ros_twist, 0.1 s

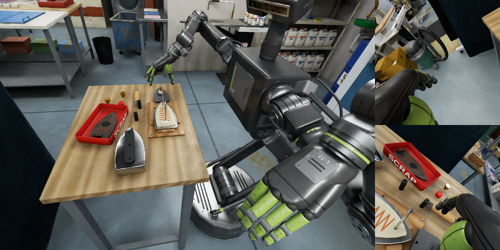R 394 -212 980, 2 4 -100, 100 -2 2, 92, tips 15 -7 125, 24 101 126, 6 100 125, -10 41 66, -21 39 59. L 269 479 1099, 1 0 -100, -97 -26 -1, 96, tips 15 12 123, 21 -106 124, 4 -106 125, -13 -107 122, -28 -104 102. Base. Camera 462 596 1406, -20 -73 -65, -98 20 6

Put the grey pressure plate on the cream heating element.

right_twist: {linear: {x: 0.006, y: -0.184, z: -0.104}, angular: {x: 0.09, y: 0.01, z: 0.01}}
right_gripper: {position: 0.092}
right_thumb: {thumb_x: 0.000, thumb_y: 0.000, thumb_z: 0.000}
right_index: {index_x: 0.000, index_y: 0.000, index_z: 0.000}
right_middle: {middle_x: 0.000, middle_y: 0.000, middle_z: 0.000}
right_ring: {ring_x: 0.000, ring_y: 0.000, ring_z: 0.000}
right_little: {little_x: 0.000, little_y: 0.000, little_z: 0.000}
left_twist: {linear: {x: -0.004, y: -0.003, z: 0.002}, angular: {x: 0.00, y: 0.00, z: 0.00}}
left_gripper: {position: 0.096}
left_thumb: {thumb_x: 0.000, thumb_y: 0.000, thumb_z: 0.000}
left_index: {index_x: 0.000, index_y: 0.000, index_z: 0.000}
left_middle: {middle_x: 0.000, middle_y: 0.000, middle_z: 0.000}
left_ring: {ring_x: 0.000, ring_y: 0.000, ring_z: 0.000}
left_little: {little_x: 0.000, little_y: 0.000, little_z: 0.000}
cmd_vel: {linear: {x: 0.000, y: 0.000}, angular: {z: 0.00}}
